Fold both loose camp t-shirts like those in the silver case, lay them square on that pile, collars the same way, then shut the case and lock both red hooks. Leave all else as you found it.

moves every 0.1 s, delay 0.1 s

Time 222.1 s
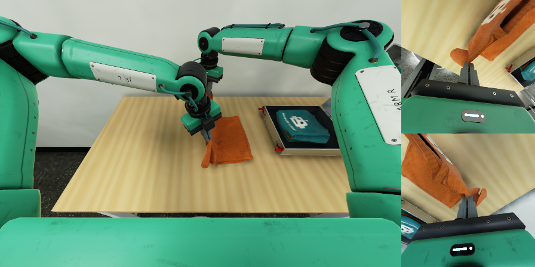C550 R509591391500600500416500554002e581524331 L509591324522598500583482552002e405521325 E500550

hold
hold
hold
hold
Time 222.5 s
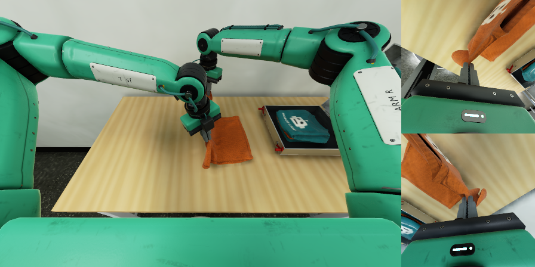C550 R509591391500600500416500554002e581525332 L508591324521598500583482552002e405521325 E500550

R501499499
L501500499
R501499499
hold
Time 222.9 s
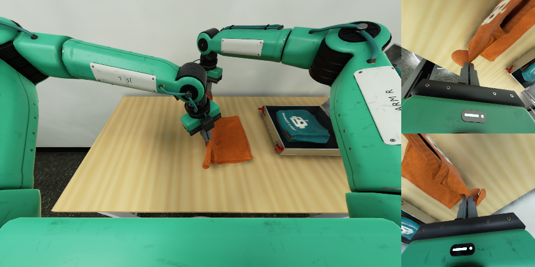C550 R509591391500600500416500554002e581525332 L508591324521598500583482552002e405522325 E500550

hold
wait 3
R497502499500501500500 L497502499500499500500
R493506499 L492506498
R487511500500502499500 L487510499500498500500
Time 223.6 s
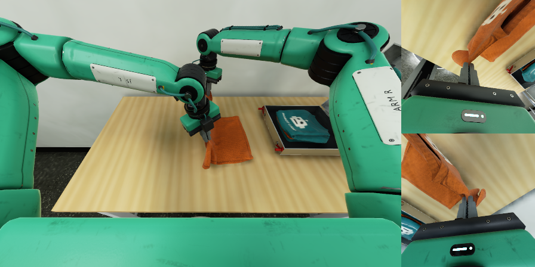C550 R508592391500600500416500554002e580525332 L508592324521598500583482553002e405522325 E500550

R483515500500502499500 L483514499500497501500
R479519500500502500500 L478519499
R477521500501502500500e476513505 L476522499500498500500
R475523499501502500500e473514505 L475523499
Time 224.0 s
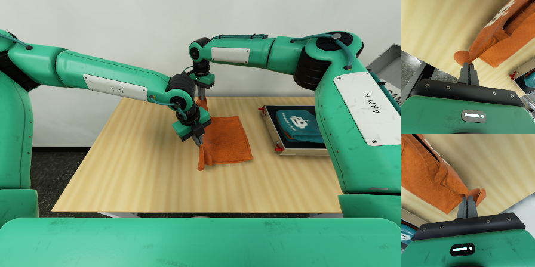C550 R500599391500600499418501557002e574529334 L500599324521598500582483555002e399525324 E500550

R474522499e473515504 L474523499500499500500
R475523500 L474523498499499501500
R475524500 L475523499
R476524499 L475524499500500500500
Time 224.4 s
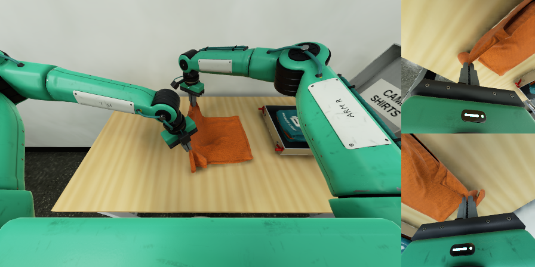C550 R490609391501600500418501558002e564535335 L489609324521598500581483557002e389531320 E500550

R476523499501499499500 L475524499501501499500
R476523499501498498500 L475524499501502499500
R476523499500497498500 L476524499501504499500e479514486
R477524500500496498500 L476524499501505498500e479513484
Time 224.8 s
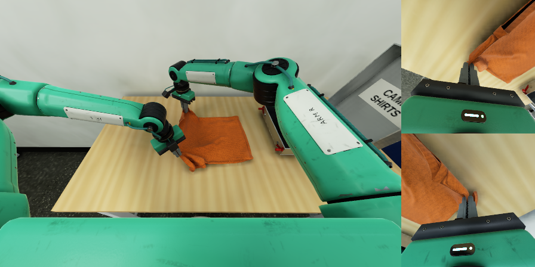C550 R479620391503600500417502556002e552543335 L478620324522597500582481555002e379539314 E500550

R477524499501495497500 L476524499501505497500
R477523499501494497500 L476523499502505496500
R478522499500493497500 L477522499502506496500
R484516499500494498500 L483516499502506497500
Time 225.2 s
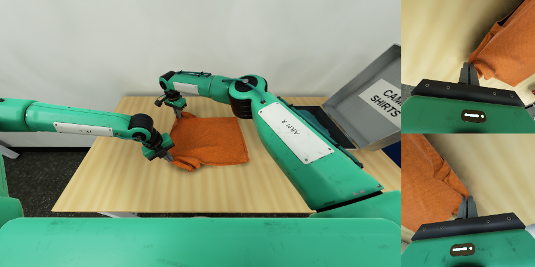C550 R469631392507600500413506549002e536553333 L468630324528596500585476547002e369545306 E500550

R490510499500496499500 L490510499501504498500
R492504498501495499500e479517490 L494506499501503498500
R492504497501495499500e481526489 L495506499501503498500
R497507497500497499500e484531489 L493506499501503498500
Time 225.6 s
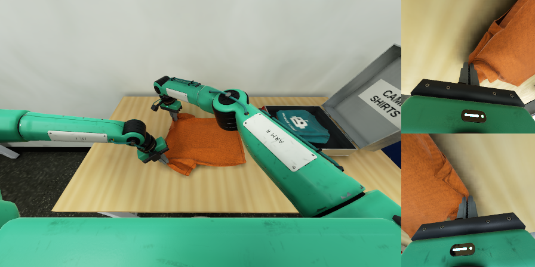C550 R463635392509600500410508542002e525561328 L463636325531595500586472541002e363550300 E500550

R503508497499500499500e490522493 L492507499501503498500
Re494508497 L494506499501503498500
L497503499501502499500
hold
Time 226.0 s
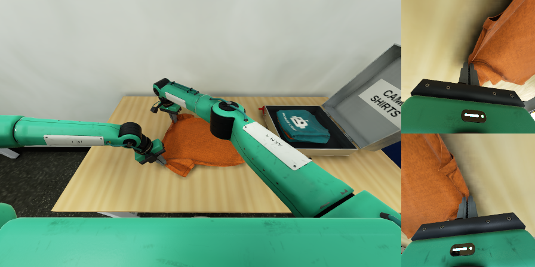C550 R463637392510600500409509541002e523569326 L460638325534594500587469537002e361551297 E500550

hold
hold
hold
hold
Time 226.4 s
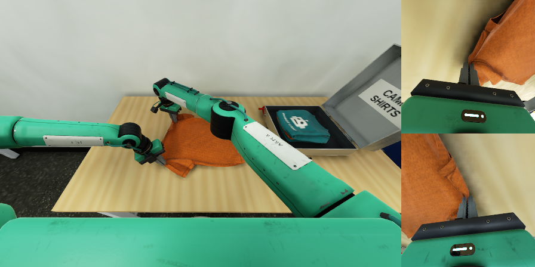C550 R463637392509600500409509541002e523569326 L460638325534594500587468537002e360551296 E500550

R503498497
hold
hold
hold
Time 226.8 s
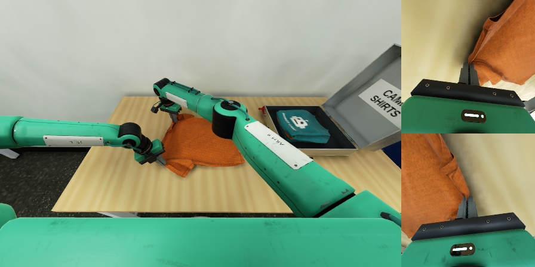C550 R463637391509600500409509541002e524569327 L460638325534594500587468537002e360551296 E500550

hold
hold
R501499498500500500521 L501499499500500500522
hold
hold
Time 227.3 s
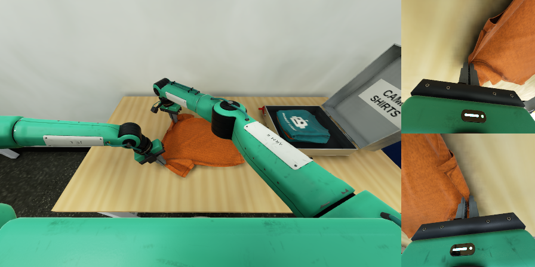C550 R463637391510600500409509541017e524569326 L460638325534594500587468537012e360551296 E500550

hold
R502498498
hold
hold
hold
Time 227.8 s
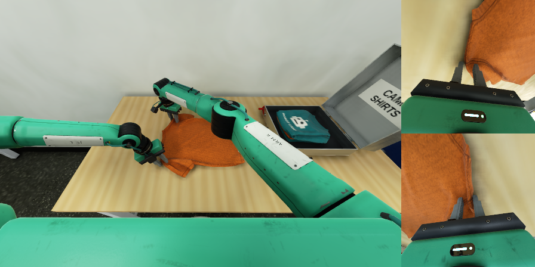C550 R463637391510600500409509541023e524569326 L460638325534594500587468537024e360551296 E500550

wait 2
R502498498500500500503
R503493498500499502500 L499494499
R504487498500498504503 L497488499500500500505
R508480499500498506500 L496482499500501500500
R509475498500498507500 L494479499
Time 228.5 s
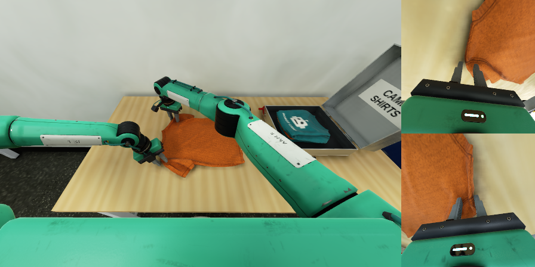C550 R464634391507600500409507540029e529568328 L459636325534594500587468537029e360550295 E500550

R514473498500500505500 L492478500500502501500
R517475498500502502500 L491480501501504501500e495489491
R522476499500505501500 L490482504502507502500
R525477499500507500500 L490484505503510504500
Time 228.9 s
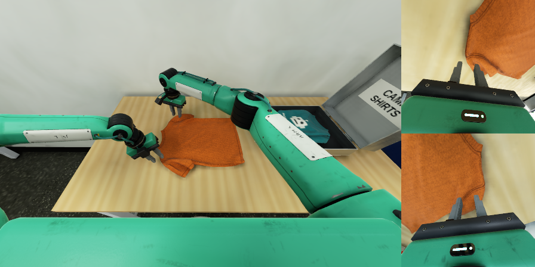C550 R469624391500600500408500540029e542565333 L456627325533594500589469534029e356546290 E500550

R528478498500510500500 L491486508504513505500
R529480498500511500500 L492487510505515505500
R532482498499513500500 L492488510505517506500
R532484498499513500500e529492502 L492488511505518506500
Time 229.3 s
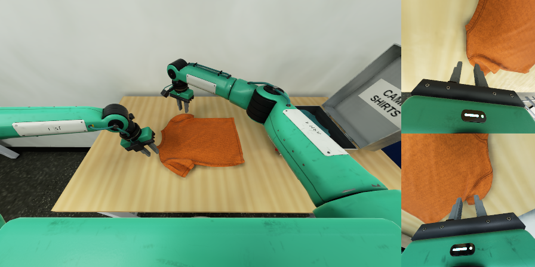C550 R480615391500600501414500552029e556561336 L451621329528596499595473516029e356543289 E500550

R532487499500513500500 L493490511504518506500
R532489499500513500500 L493490511504517505500
R532491498500512500500 L494490511503515504500e505492506
R531493498500511500500 L494491511503514504500e505492506
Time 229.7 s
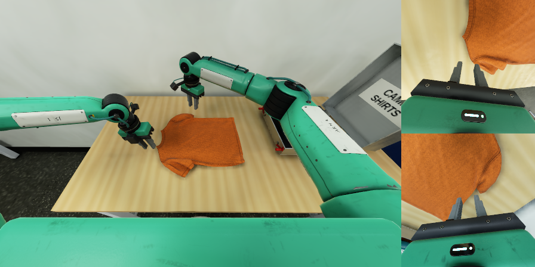C550 R493609391500600500426500567029e569559337 L447617334519598500597481488029e357540291 E500550

R531495498500510500500 L494491511502514504500e505492506
R532495499499510500500 L494491511502514503500e506496506
R532495499499511500500 L495491511501514503500
R531495498500511500500 L495491512501514503500
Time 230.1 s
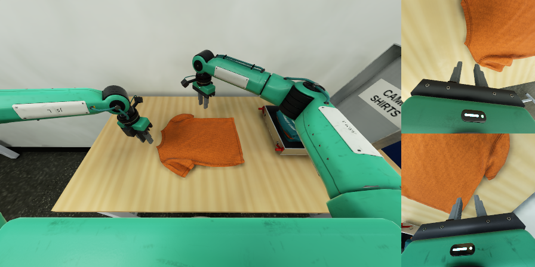C550 R506607391500600500438500578029e581559335 L444614339514599499594486468029e359537293 E500550

R531496498500511500500 L495491512502514503500
R532495498500510500500 L495491513502514503500
R532496497500510500500 L495492513502514503500
R532496498500511500500 L496492513502514503500
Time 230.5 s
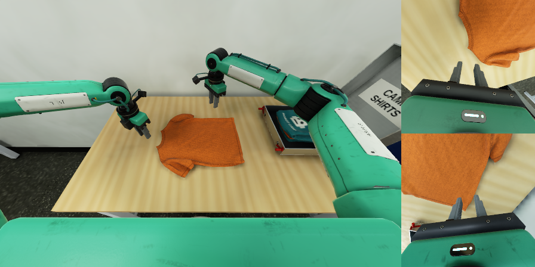C550 R519606391500600500451500587029e592559333 L442610344510600499585491448029e361536295 E500550

R533497498500511500500 L496492513501514503500
R533497498500511500500e522497492 L496492514501515502500
R533497497500511500500 L496493514501515502500
R533496497500511500500 L496494514501515502500
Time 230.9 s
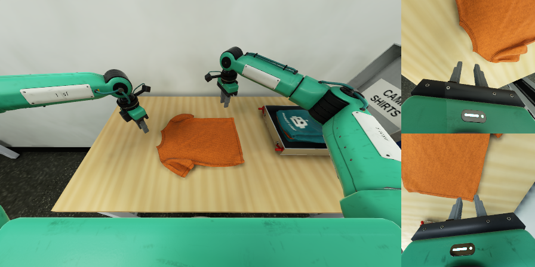C550 R533605390500600500466500594029e603559329 L440607351506600499572495431029e363535297 E500550

R533497497499512500500 L497494515501515502500e509495509
R534498498499512500500 L497494516502515502500
R533498498500511500500 L497494516502515502500
R532498498500511500500 L497495515501515502500
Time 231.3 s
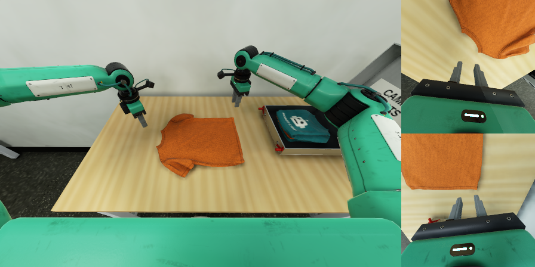C550 R546603390500600500482500598029e613559324 L438605358503600499555498417029e365533300 E500550

R528499497500510500500 L498496513500513502500
R524499497500508500500 L499498511500511501500
R518499498500506499500 L499498508501508501500
R512499499500504499500 L499498505501505501500
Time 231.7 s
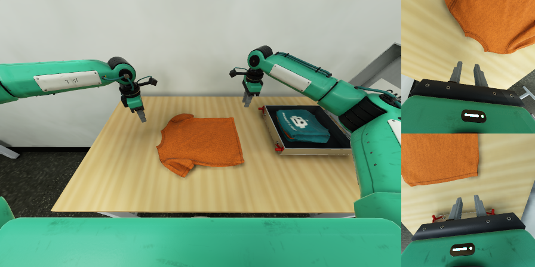C550 R558603389500600500497500600029e620559320 L437604364501600499538499407029e368533303 E500550

R506499499500502500500 L500498502501503500500
L500499500500501500500
hold
hold
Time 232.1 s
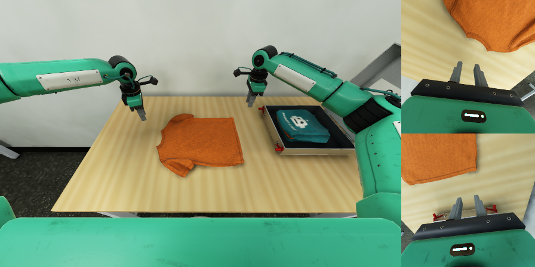C550 R562603389500600500501500600029e622559319 L437603365500600500533500406029e368533303 E500550

hold
hold
hold
R499500499
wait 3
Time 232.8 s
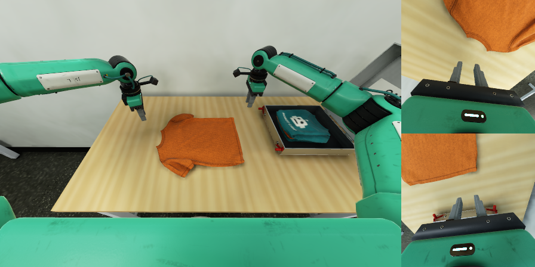C550 R561603389500600500501500600029e622559319 L437603365500600500533500406029e368533303 E500550

R498502501 L507501505500502500500
R496507503e494499504 L515504513500503500500
R493513505e491501506 L524507522500505500500
R492516507e489508506 L531509528501507500500
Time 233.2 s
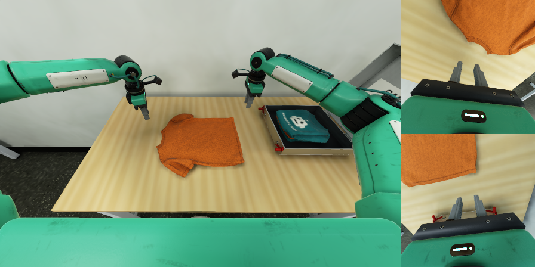C550 R560606391500600500501500600029e621559320 L441605369500600500530500405029e371533307 E500550

R490519507e487511507 L534511532501508500500
R489519507 L536511533500508500500
R490519507 L536511533500508500500
R489519508 L536511533501508500503
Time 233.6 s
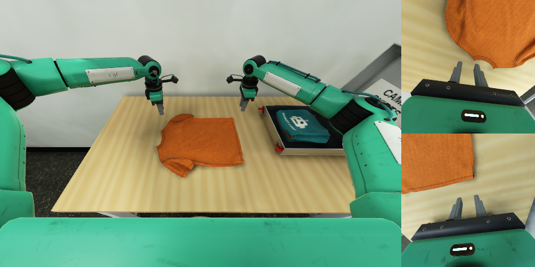C550 R556614394500600499501501600029e617563322 L455610383500600499519499402029e386536319 E500550

R489519508 L536510533501508499500
R489519507 L536511533501508499500
R490518507 L534511532501508500500
R490517507501500500500 L532510531501508500500
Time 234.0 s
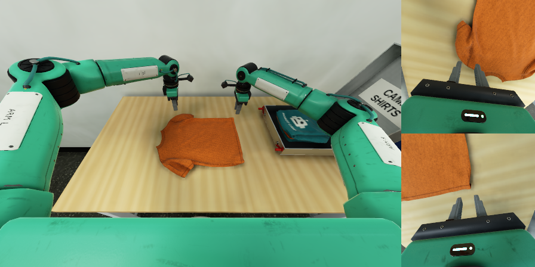C550 R551623397500600499501501600029e611567324 L470615398500600499507499400032e405541329 E500550

R492514505 L526507524501506500500
R494509503 L518505516501504500500
R497503501 L508501508
hold
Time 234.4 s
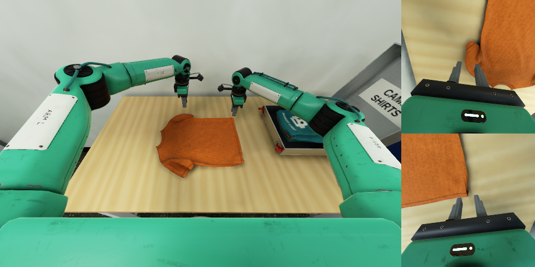C550 R548628400500600500501500600029e606570326 L480618407500600499499499400032e422547334 E500550

hold
hold
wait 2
L499499499
hold
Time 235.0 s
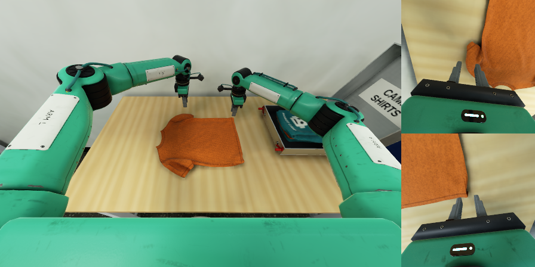C550 R548628400500600500501500600029e606570326 L480618408500600500499500400032e423547335 E500550

hold
L499499499
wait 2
R497500498500500499503 L498507498498500500500
R494502497500500499504 L497515497497500500500
R493506496 L496522496496500500500
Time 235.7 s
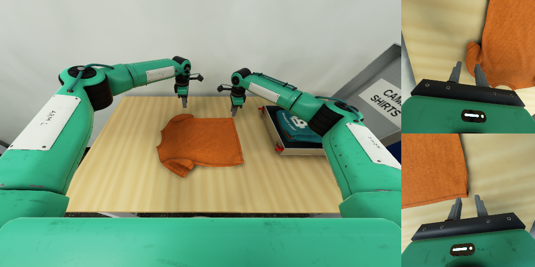C550 R547629400500600500501500600033e606570326 L480621408500600498499498400032e424548335 E500550

R493510496 L495525496496500500500
R495513496 L496527496
R497516497 L498526497499501500500
R499517498e495506501 L499523498
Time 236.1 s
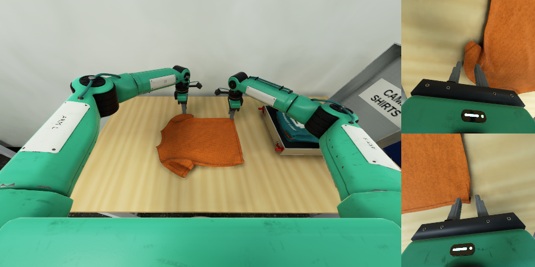C550 R545634398501600500501500600033e604572326 L478632407500600494499494400032e425554335 E500550

R500516499 L499519498e509512501
R500509499 L499510499e508507501
Le507502501
hold
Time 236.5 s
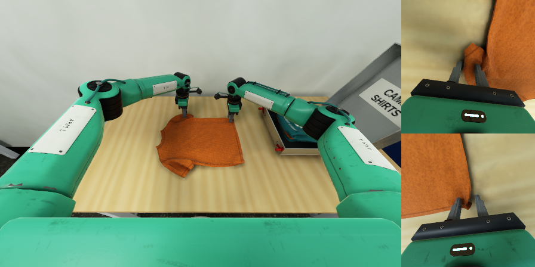C550 R545639398500600500501500600033e604574326 L478638406500600493499493400032e427558335 E500550

L499499498
hold
R500500499 L499500499
R500501499 L499501499
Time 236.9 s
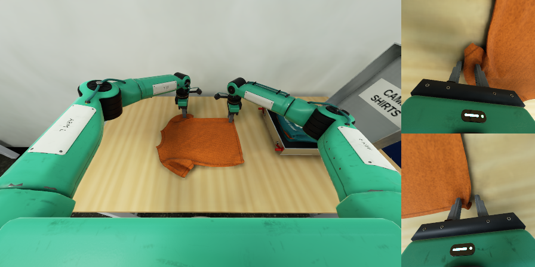C550 R545639398500600500501500600033e604574326 L478638406500600493499493400032e427558335 E500550

R500502499 L500502498
R499502499 L500502498
R499502499 L500502498
R500502499 L499502499
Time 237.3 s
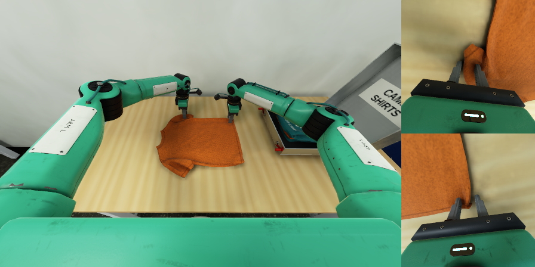C550 R545640398500600500501500600033e603575326 L478640406500600493499493400032e427559335 E500550

L499502499
R500502498500501500496 L500502499500499500496
L500502497
R500502497500500500494 L500502496500500500495
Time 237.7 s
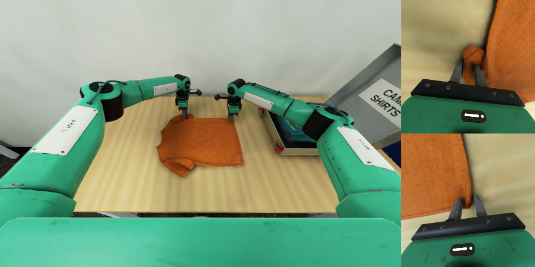C550 R545640398500600500501500600029e603575326 L478640407500600493499493400028e428559336 E500550

R499502496
R499502496500500500493 L499502497500500500493
R500502496 L500502496
R500502496500500500496 L499502496500500500496
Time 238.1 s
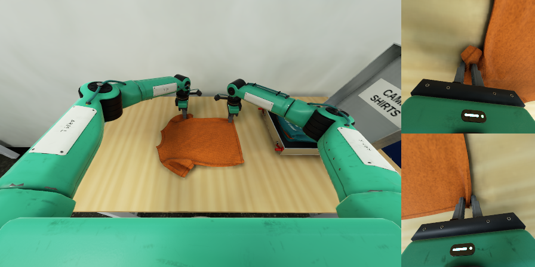C550 R544640397500600500501500600016e604575326 L478640406500600493499493400016e427559336 E500550

R500502495 L499502495
R500502496 L499502496
hold
L500502497
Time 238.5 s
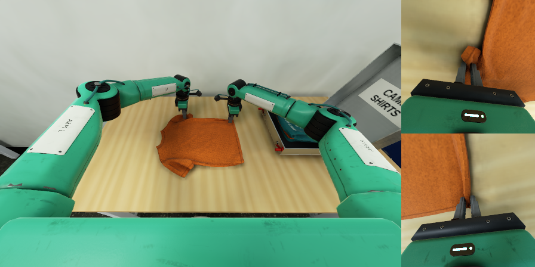C550 R545640396500600500501500600013e605575326 L478640405500600493499493400013e426559335 E500550

hold
hold
R500502498500500500494 L500502498500500500494
R500502498500500500494 L500502498500500500494
hold
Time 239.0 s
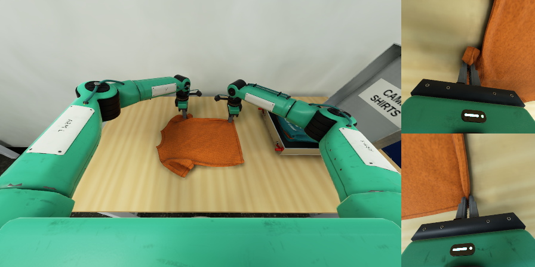C550 R545640396500600500501500600006e605575326 L478640405500600493499493400005e425559336 E500550

hold
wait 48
R500500498 L500498498501500500500
R500498498501500499500 L500494497502500500500
R499494497503499499500 L500488495504500500500
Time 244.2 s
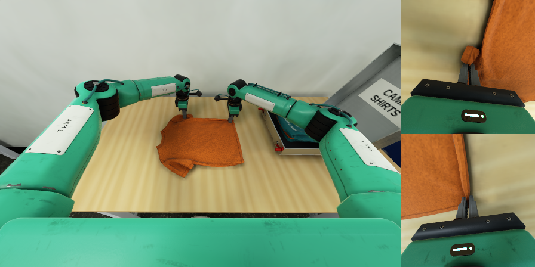C550 R545640396500600500501500600005e605575325 L478640404500600494499494400005e425558335 E500550

R499490495504499500500 L500482493505500500500
R500488493505500500495 L499479491506500500500
R500488493506500500500 L499479488507500500500
R499490492506500500500 L499481485508500500500
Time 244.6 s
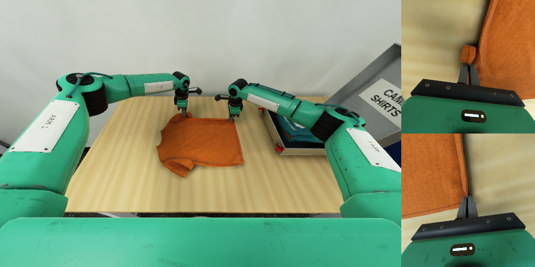C550 R545637394501600506501494600003e609574324 L478633401500600502499502400005e418552334 E500550

R500491490507500500500 L499483483509500500500
R499492487508500500500 L500485479510500500500
R500493486510500500500 L500486476510500500500
R499495485510499500500 L499489475510500500500
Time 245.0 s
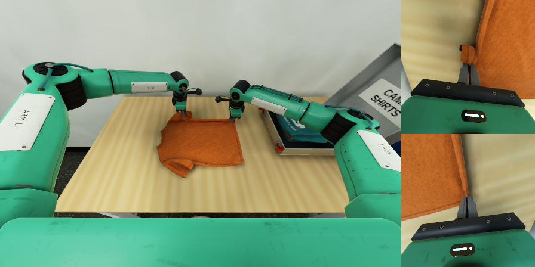C550 R544633390500598518501482598003e615573321 L478626393500599516499516401005e409544331 E500550

R499497485510499500500 L499494475511500500500
R500500486511500499500 L499500475512500500500
R500502486512500499500 L499504475512500500500
R500504486512500500500 L500507475513500500500
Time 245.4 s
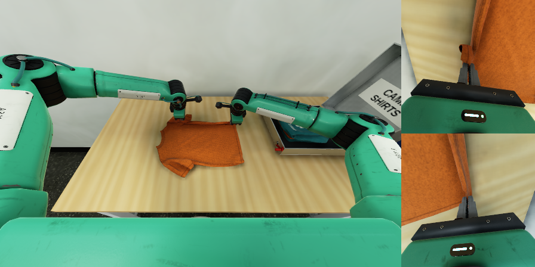C550 R544632384501594533500467594003e622573316 L478624383500595533499533405005e401538327 E500550

R500505487513500500500 L500511476513500500500e495501498
R500506488513500500500 L500513479513500500500
R500506489512500499500 L499514482512500500500
R500506490511500499500e506506493 L499515485511500500500
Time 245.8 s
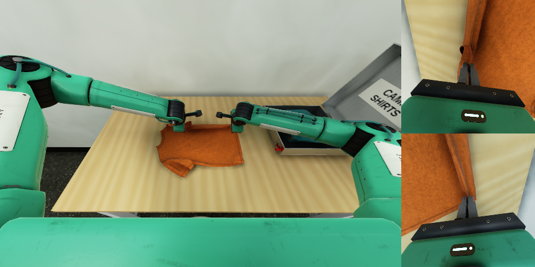C550 R545635379500587550500450587003e627577311 L478629374500587550499550413005e397538326 E500550

R499505492510500500500 L499515488509500500500
R499504494507500500500 L500512491507501500500
R499503496505500500500 L500508494505501500500
R500501498503500500500 L500504497503500500500
